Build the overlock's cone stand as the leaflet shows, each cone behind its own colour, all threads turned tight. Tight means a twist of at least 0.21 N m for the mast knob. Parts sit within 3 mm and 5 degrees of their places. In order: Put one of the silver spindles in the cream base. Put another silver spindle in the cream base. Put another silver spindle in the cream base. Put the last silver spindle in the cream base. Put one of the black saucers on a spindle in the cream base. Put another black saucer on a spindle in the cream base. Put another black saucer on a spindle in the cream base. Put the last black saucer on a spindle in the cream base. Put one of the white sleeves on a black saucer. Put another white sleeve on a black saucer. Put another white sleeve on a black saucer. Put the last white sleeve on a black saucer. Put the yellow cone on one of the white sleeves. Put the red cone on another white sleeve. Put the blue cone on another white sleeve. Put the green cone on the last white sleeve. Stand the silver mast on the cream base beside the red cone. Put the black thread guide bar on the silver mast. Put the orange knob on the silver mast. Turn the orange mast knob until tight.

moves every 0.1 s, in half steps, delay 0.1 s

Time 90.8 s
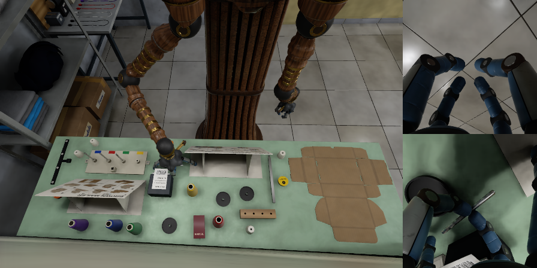C563 R441799348499600500509500400001t500490663i621500675m500510663r384500677e391711437 L647891493500600500400500505029t500524678i525500679m500475679r475500679e599746439

R500466500
R502468501
R501468503
R497462503
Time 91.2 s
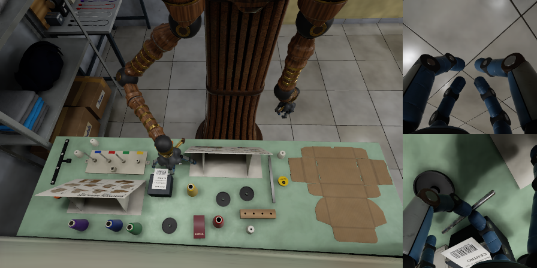C563 R440792348500600500508500400001t500490663i621500675m500510663r385500677e389709437 L647891493500600500400500505029t500524678i525500679m500475679r475500679e599746439

R490454502
R482452501
R475454502
R459454504
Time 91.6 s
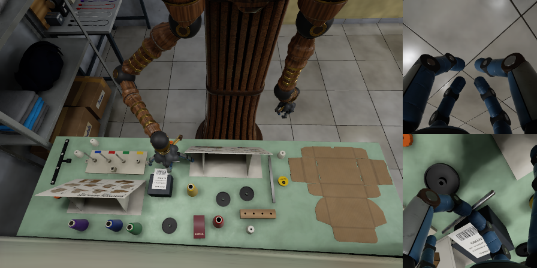C563 R436782348500600500508500400001t500490663i621500675m500510663r385500677e385705439 L647891493500600500400500505029t500524678i525500679m500475679r475500679e599746439

R442450503
R435450504
R434452506
R446462504
